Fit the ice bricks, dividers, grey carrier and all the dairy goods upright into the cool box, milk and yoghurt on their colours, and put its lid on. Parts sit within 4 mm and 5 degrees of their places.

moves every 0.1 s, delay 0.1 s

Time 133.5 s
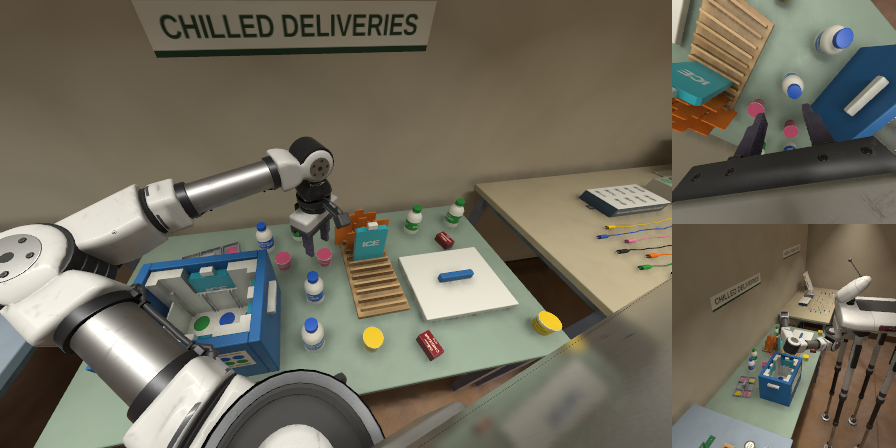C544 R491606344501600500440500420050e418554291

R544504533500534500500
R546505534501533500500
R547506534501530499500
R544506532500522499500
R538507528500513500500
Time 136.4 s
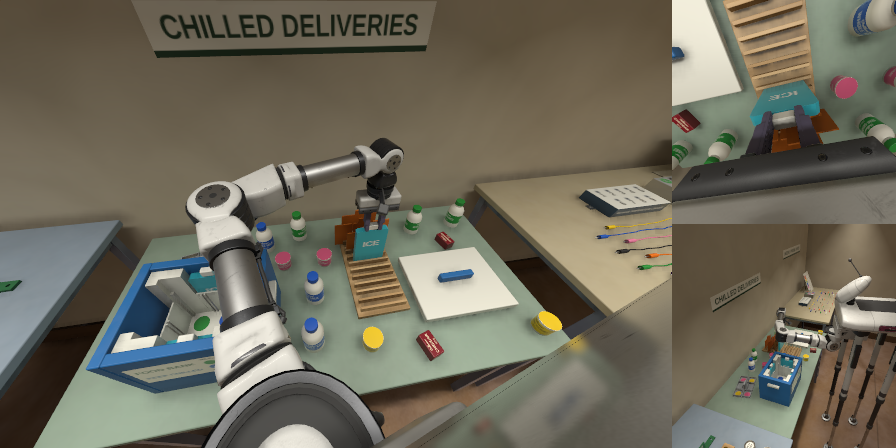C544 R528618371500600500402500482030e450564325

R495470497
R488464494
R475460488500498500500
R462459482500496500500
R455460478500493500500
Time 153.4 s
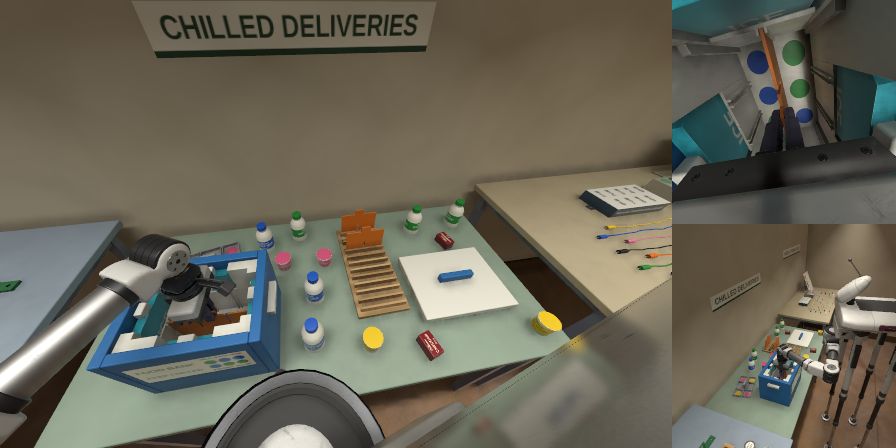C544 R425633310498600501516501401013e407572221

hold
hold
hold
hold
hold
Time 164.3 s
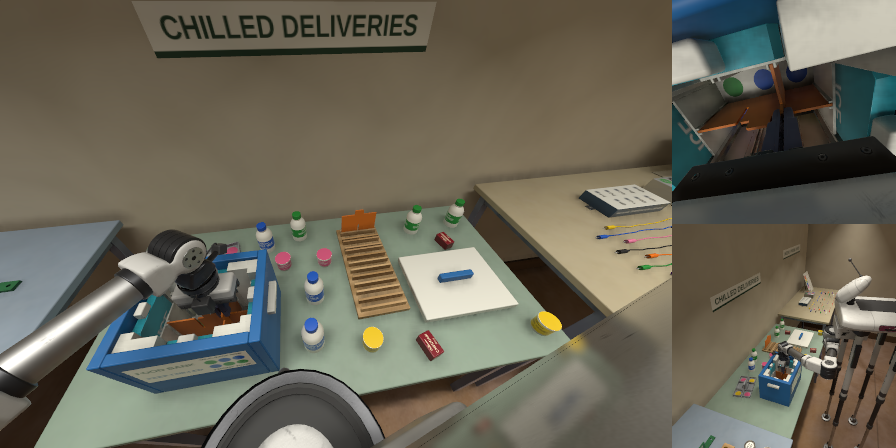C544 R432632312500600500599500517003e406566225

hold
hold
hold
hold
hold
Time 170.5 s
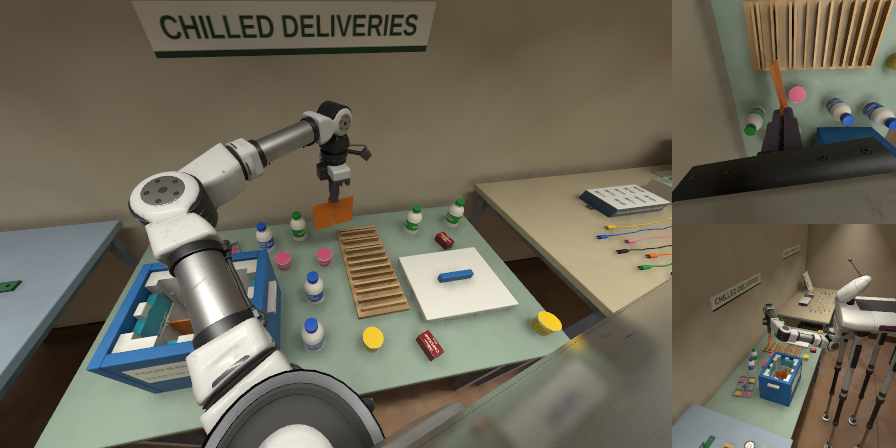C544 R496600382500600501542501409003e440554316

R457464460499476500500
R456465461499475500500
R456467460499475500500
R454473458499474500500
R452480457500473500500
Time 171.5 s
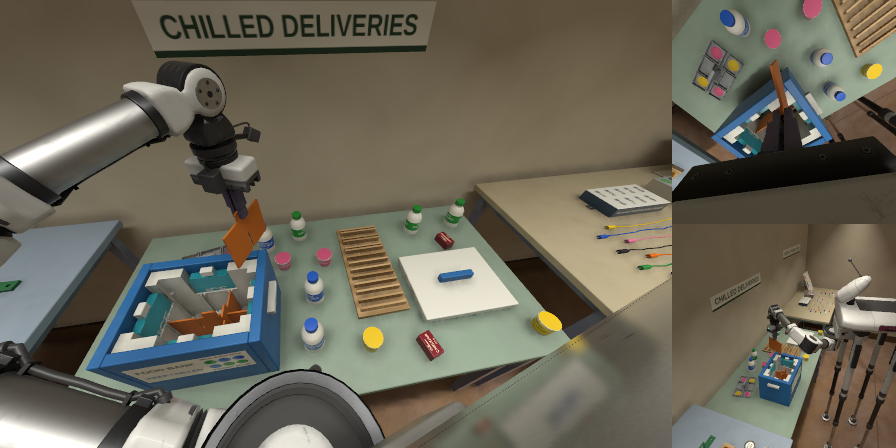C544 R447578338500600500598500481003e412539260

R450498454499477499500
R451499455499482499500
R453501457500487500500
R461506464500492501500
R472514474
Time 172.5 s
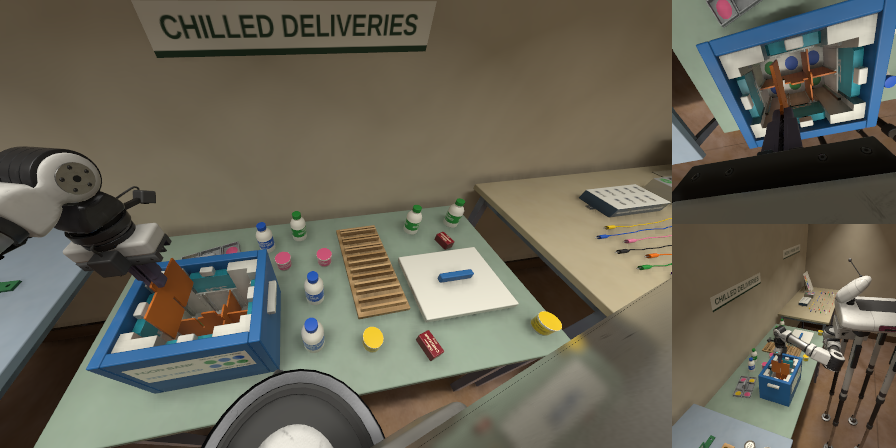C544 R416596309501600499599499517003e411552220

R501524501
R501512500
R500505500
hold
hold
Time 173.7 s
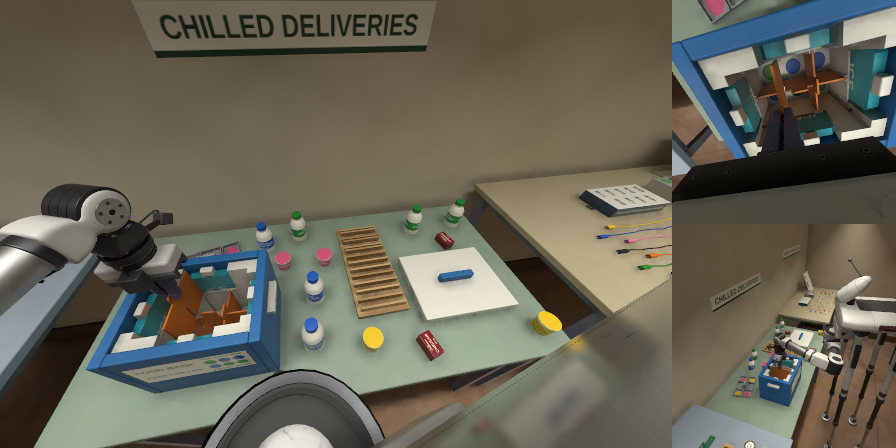C544 R416607309500600500599500517003e409558220

R500504500
R500502500
R500501500
hold
hold
R500508500e498509500
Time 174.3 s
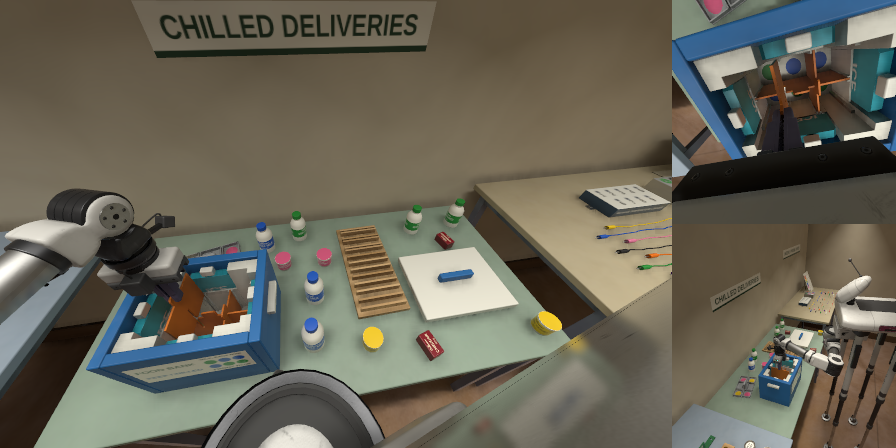C544 R416609309500600500599500517003e409559220

R500518500e498512500
R500528500e498514498
R500534500e498516499
R500536500e498517500
R500535501e498517500
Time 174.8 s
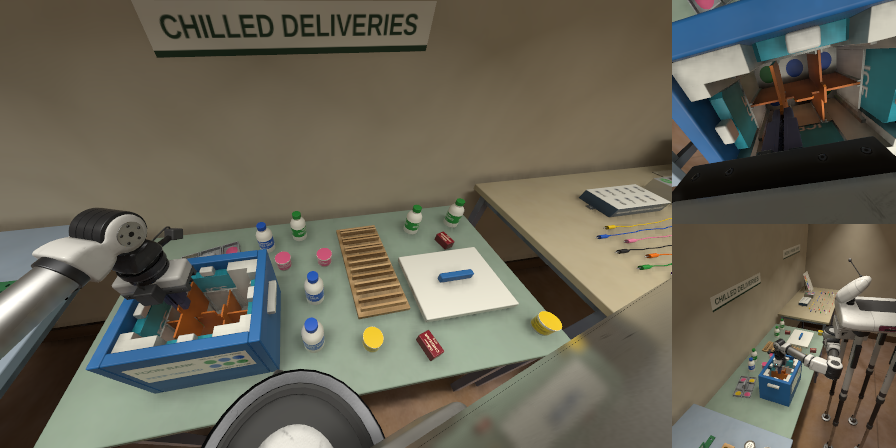C544 R415619309500600500599500517003e408565219

R500527500e498515500
R500518500e499510500
R500509500
R500504500500501500510
hold
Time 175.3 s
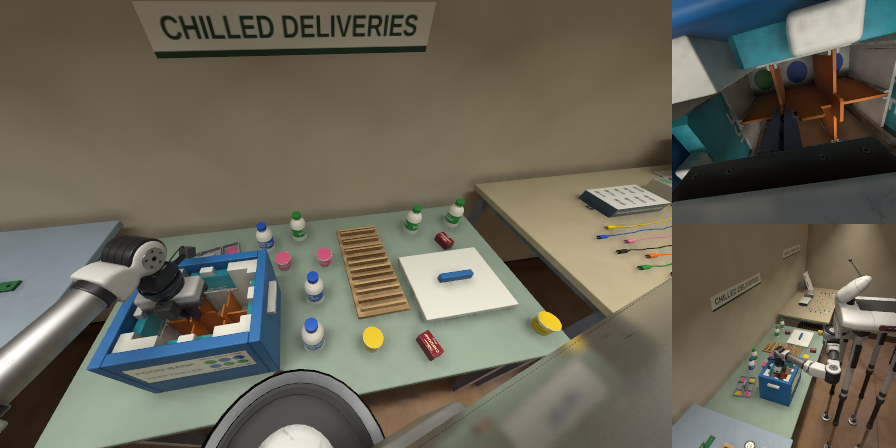C544 R415632310500600500599500517003e407572219

hold
hold
hold
hold
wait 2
R500489500
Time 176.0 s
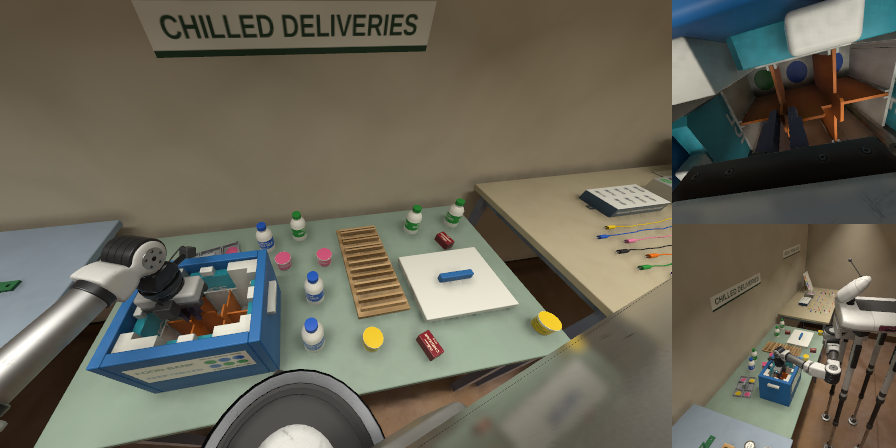C544 R415632309500600500599500516013e407572219

R500476500
R500461500
R500450501500499500537
R500451501
R504459502
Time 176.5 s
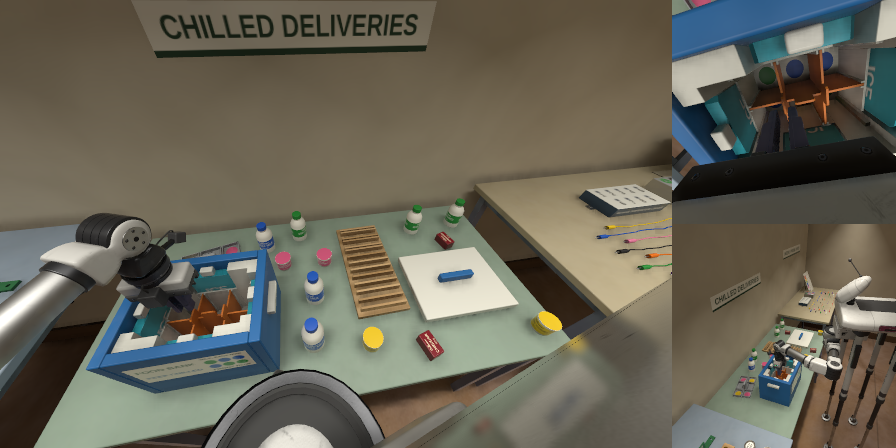C544 R415617310500600500599500517013e408564219

R516471506
R530482512
R546492519
R557498523
R562501525
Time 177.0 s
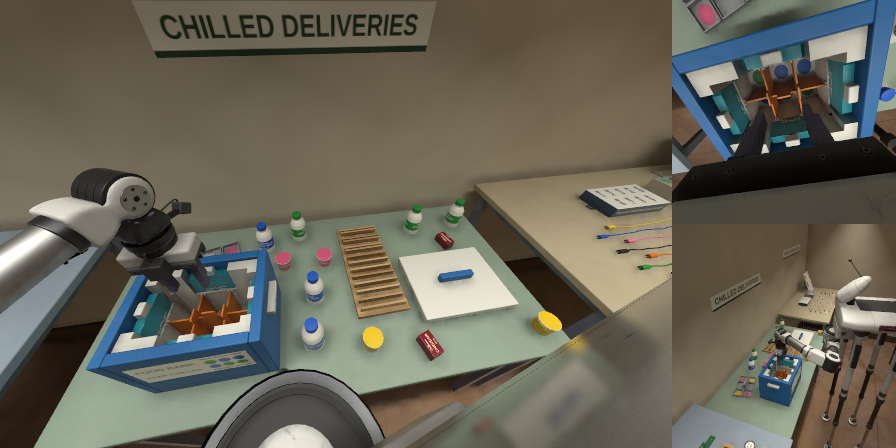C544 R428603314500600500599500517050e408555227

R563502525
R563503525501499500500
R562504525
R555507522
R546512519e505508551
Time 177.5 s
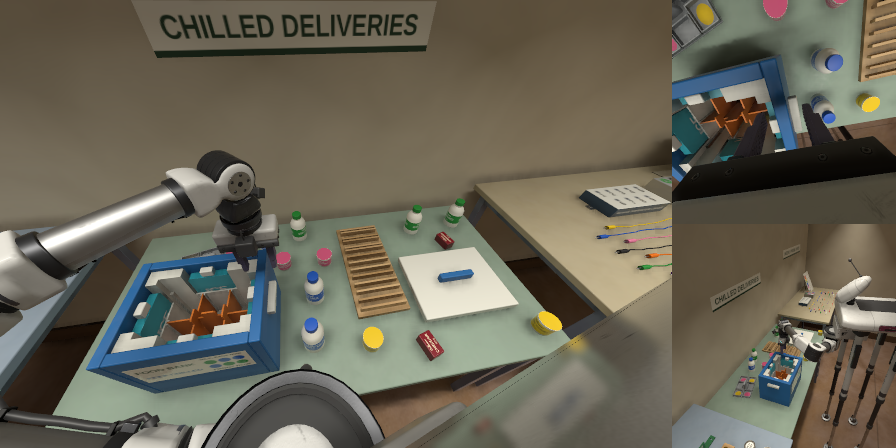C544 R461604328500600500598500518050e409546253

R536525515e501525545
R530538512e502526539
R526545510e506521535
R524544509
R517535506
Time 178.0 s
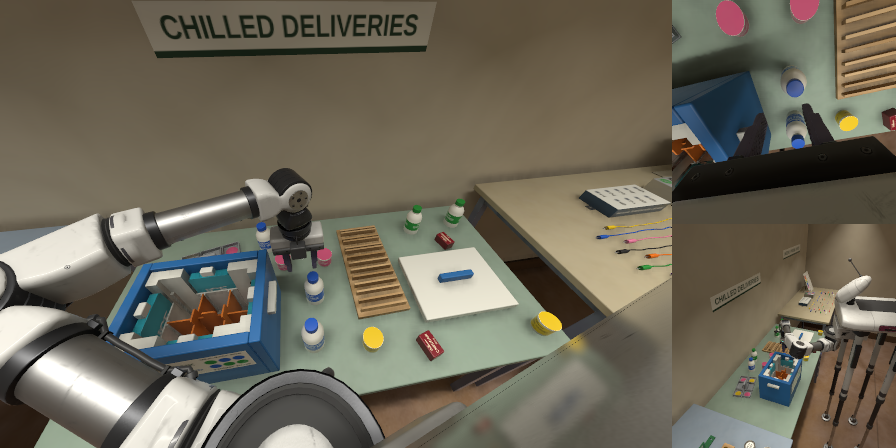C544 R480619335500600500598500518050e411554277

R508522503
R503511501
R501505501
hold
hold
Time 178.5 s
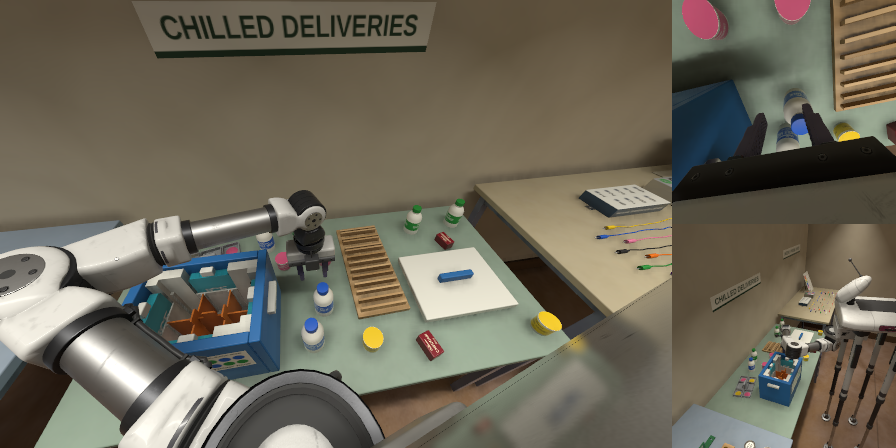C544 R485631337500600500598500518050e413559284

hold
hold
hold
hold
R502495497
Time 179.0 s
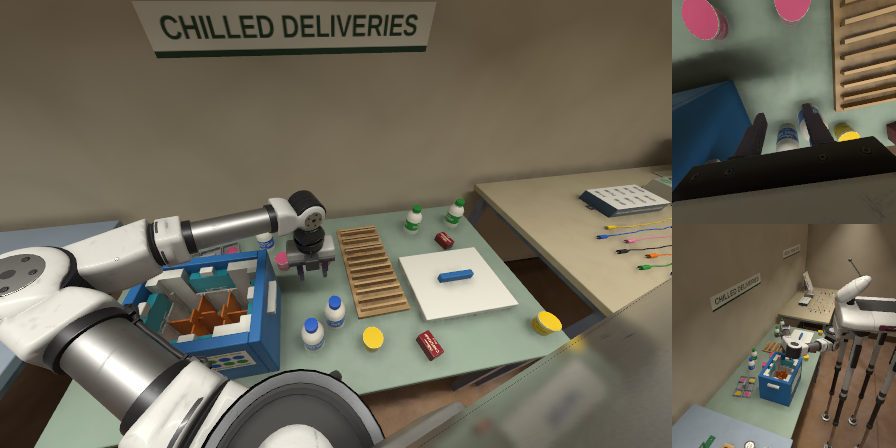C544 R485631337500600500598500518050e412559283

R505491494
R512492486
R518496479500500501500
R520500477
R518502480
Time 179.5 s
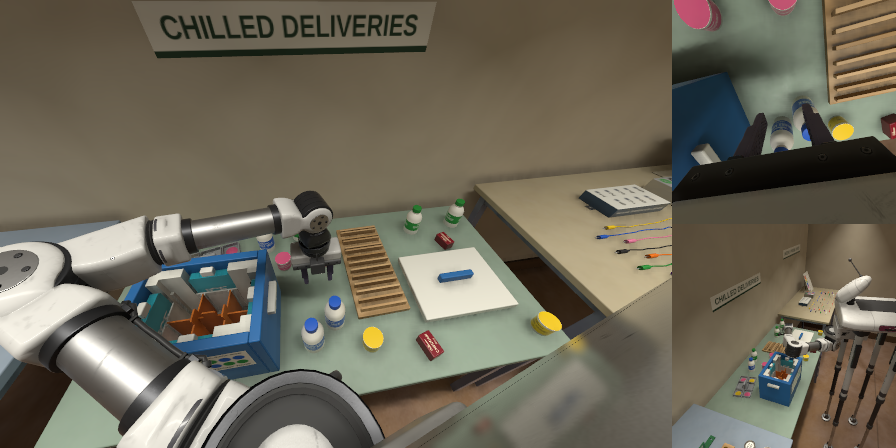C544 R489628332500600500598500518050e413557284

R512505487
R506507493
R502506497
R501503499
hold
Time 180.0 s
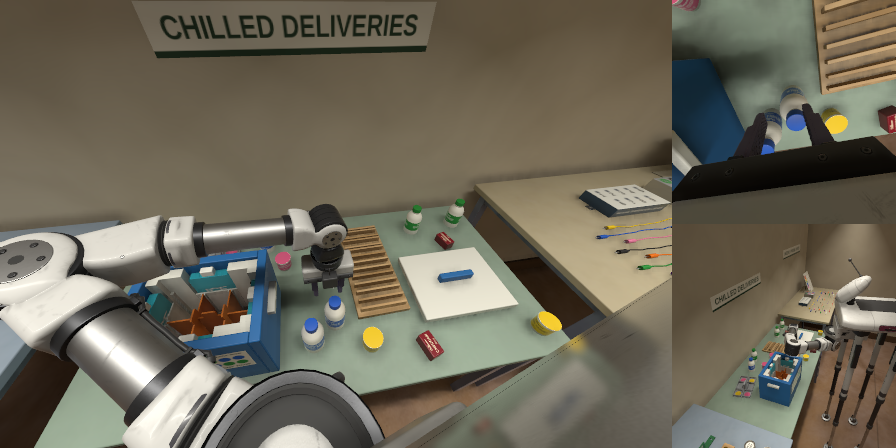C544 R495630325499600500598501518050e415556287

hold
hold
R502496498
R504492495
R508494490
R511499487
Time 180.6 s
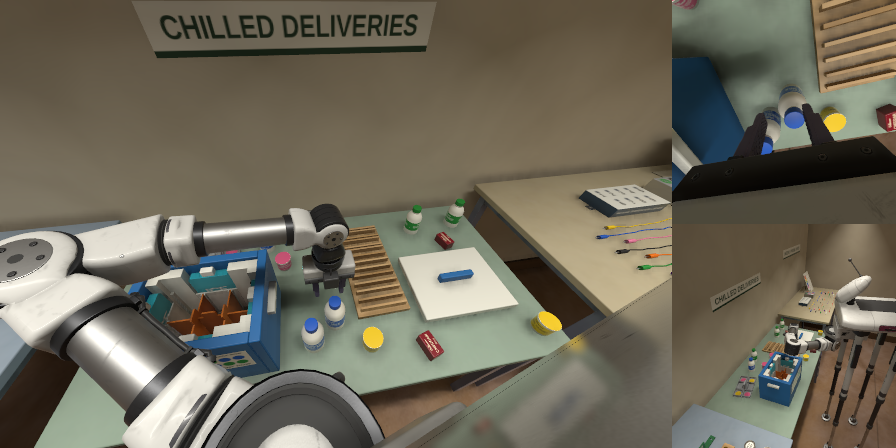C544 R496629324500600500598500518050e415556287

R509504489
R505507494
R502506498
R501503500
hold
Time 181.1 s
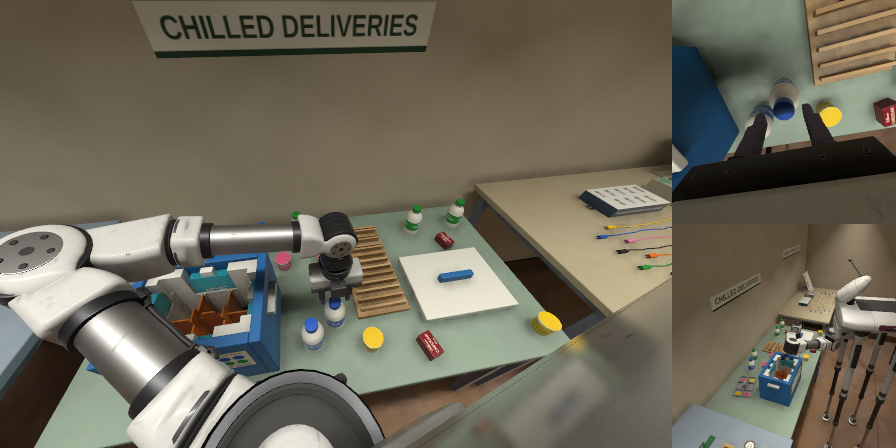C544 R500630320500600500598500518050e416556289

hold
hold
R500505499
R500510499
R500511500
R500509501500500499472
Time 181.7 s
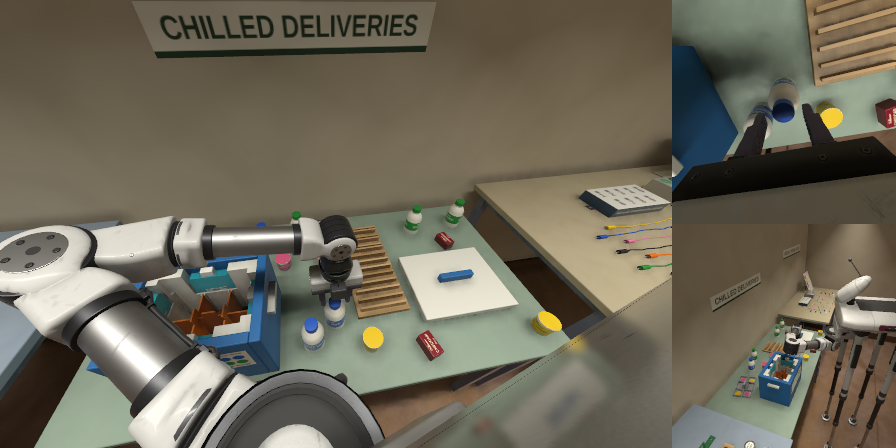C544 R500633320500600500598500518050e416557290

R500505500
R500502500
R500501500
hold
hold
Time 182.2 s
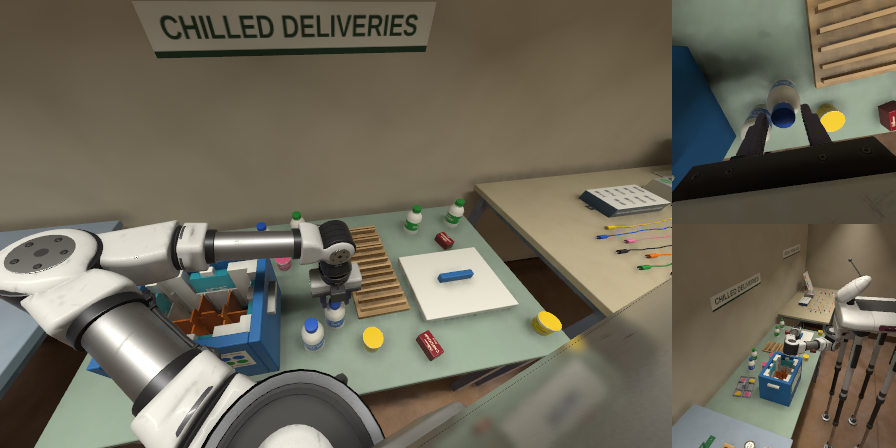C544 R500635320500600500598500518039e416558290

hold
hold
hold
R500490500
R500478500
R499461501e499484490
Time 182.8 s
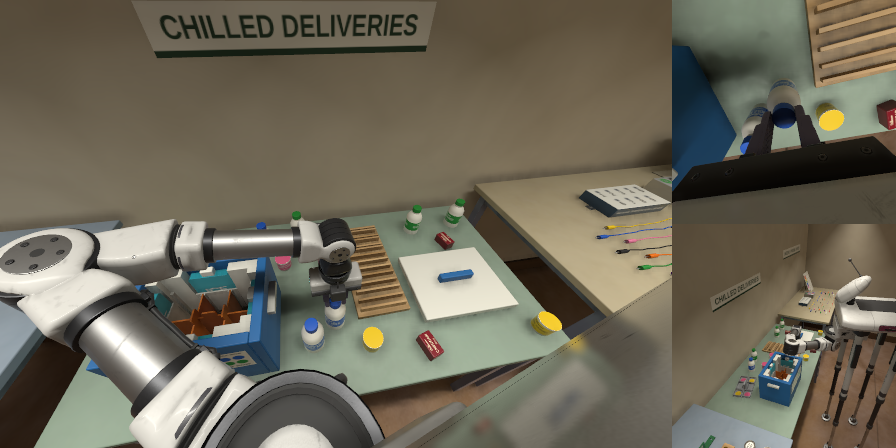C544 R500633320501600500598500518031e416558289

R497448501e499481486
R494439501e498478481
R490436501e498479479
R480438501e495484473
R468443502e491491467
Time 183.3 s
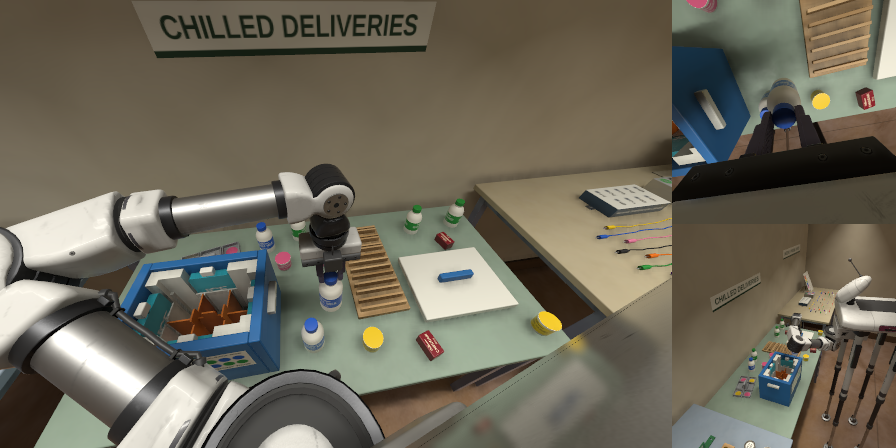C544 R496603320500600500598500517031e415547281

R458450502e488498463
R451456503e488503464
R445463503e489506464
R441470502e494496457
R437479501e495498456
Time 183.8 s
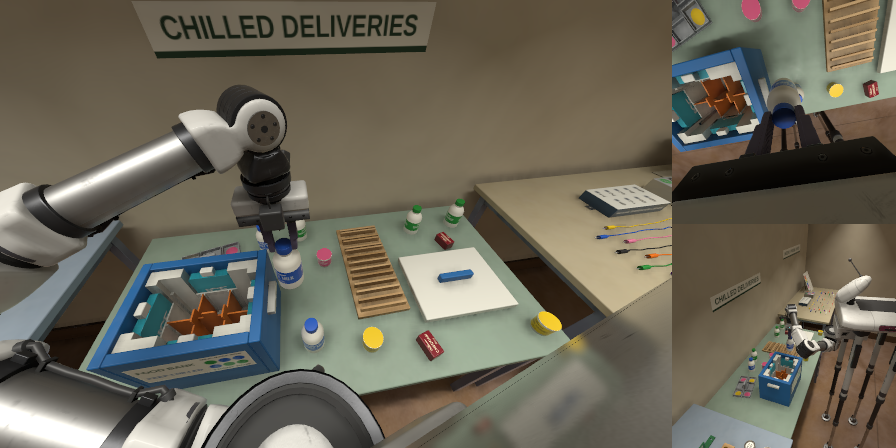C544 R472580321501600500598499517031e410547263

R435488501501501501500e499495456
R440498501e499501464
R449506500e500501471
R466516500e501499478
R481526500e500503486
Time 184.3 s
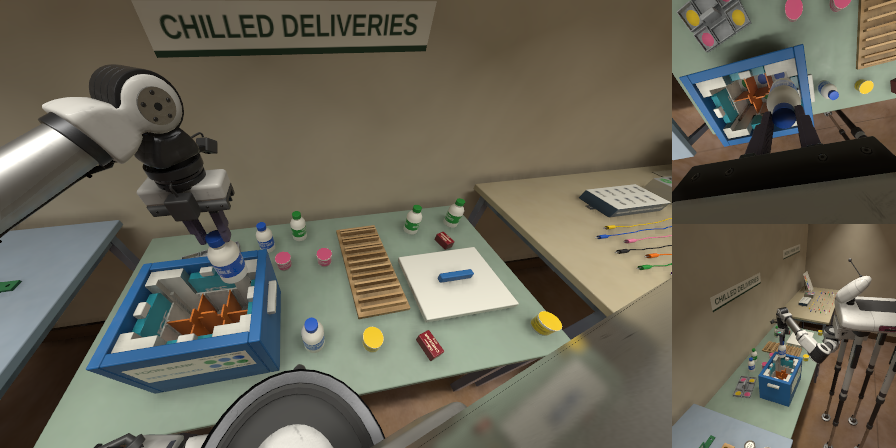C544 R442577321500600501599500516031e409546242

R493537500
R498543500
R500535500
R501522499
R501511500
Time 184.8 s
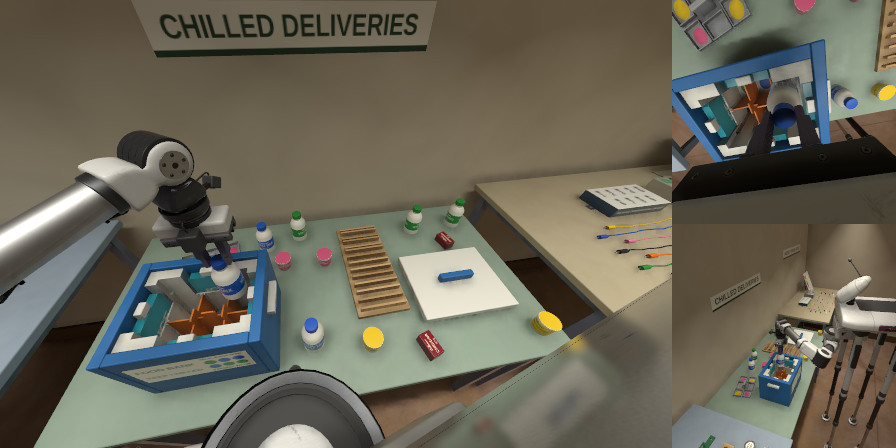C544 R439595321500600501599500516031e407552238

R500505500
hold
hold
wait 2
R500507500
R501516499
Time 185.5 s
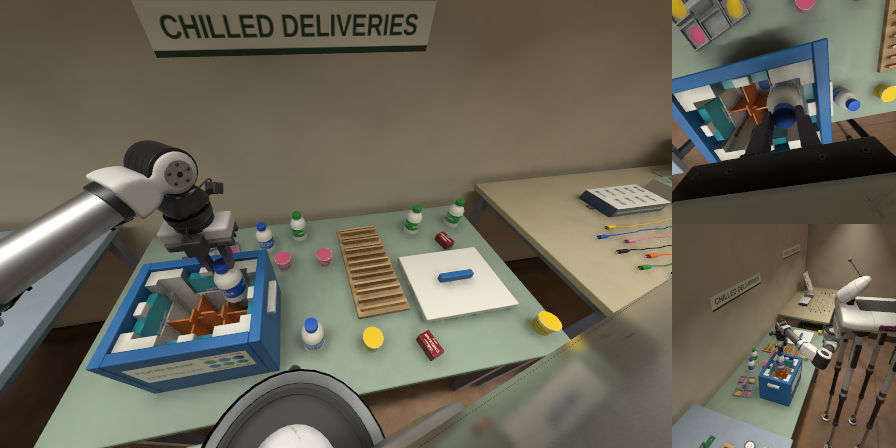C544 R439597321500600501599500516031e407553237

R501527499499500499500
R500534500
R500540500
R501541500
R501540499
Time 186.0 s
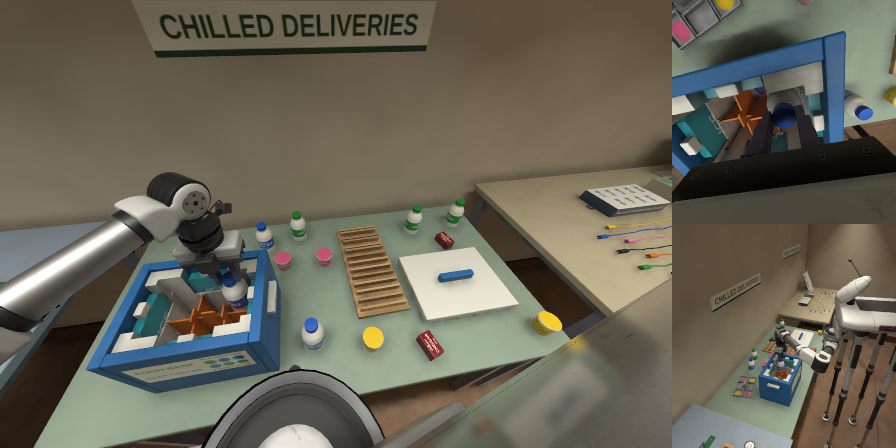C544 R439612321500600500599500517031e405560237

R501536499
R500526500
R500515500
R500507500
R500503500500500500510
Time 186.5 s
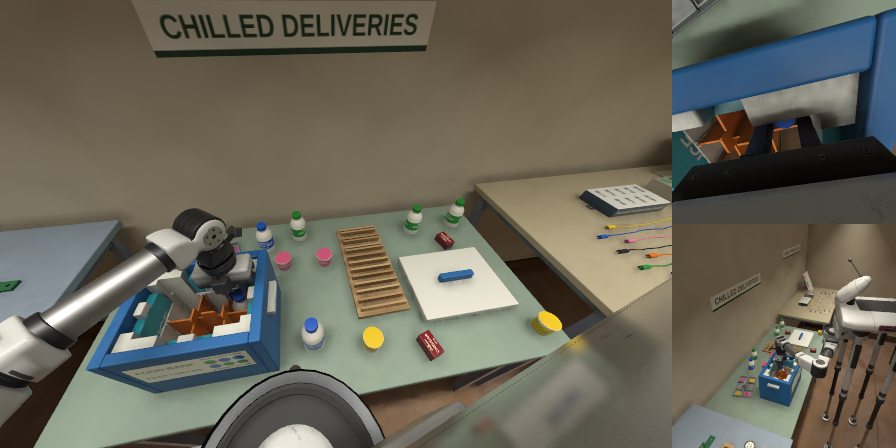C544 R439629321501600500599499517031e404568238

R500500500500500500508
hold
hold
hold
hold
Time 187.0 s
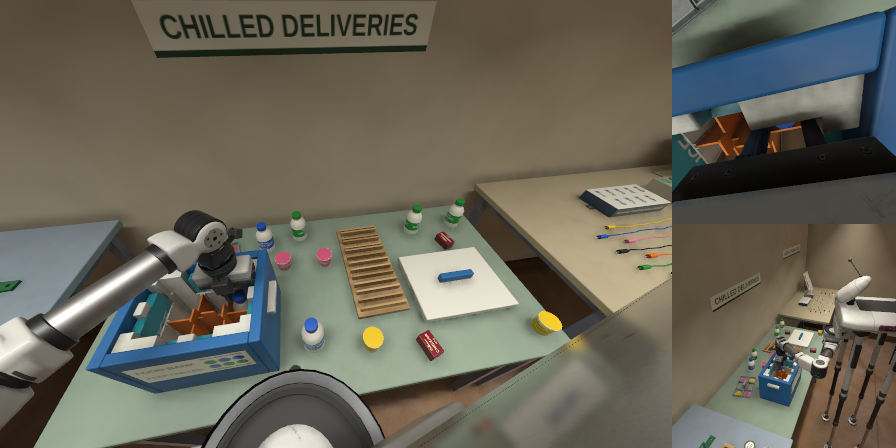C544 R439630321501600500599499517039e404568238

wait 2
R500490500
R500479500
R500465500
R500456500e503482500
R499456501
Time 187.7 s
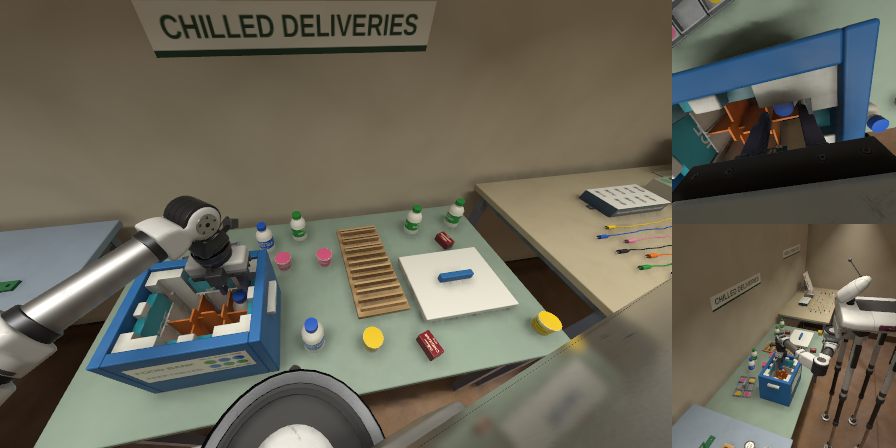C544 R440619321500600500599500517039e404564237

R499462504500500500512
R499472515
R499483528
R498495543
R497503554
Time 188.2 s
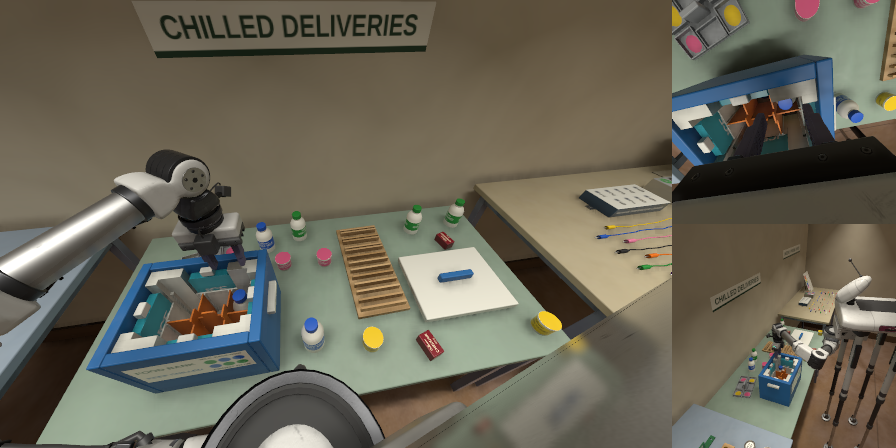C544 R439603330500600500599499516051e405556243

R497511560
R498518560500499501500
R498525558
R497529556
R497532555
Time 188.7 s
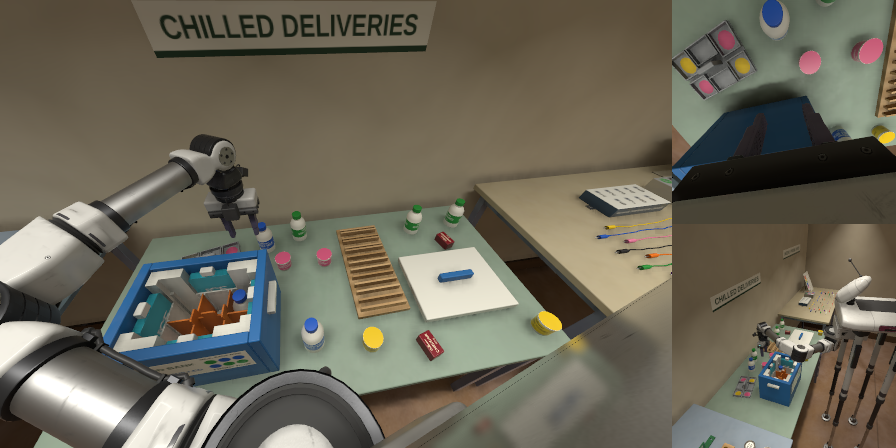C544 R438611360500600499599500517051e409557272

R497533553
R498532548
R498529541
R498523527
R499517514
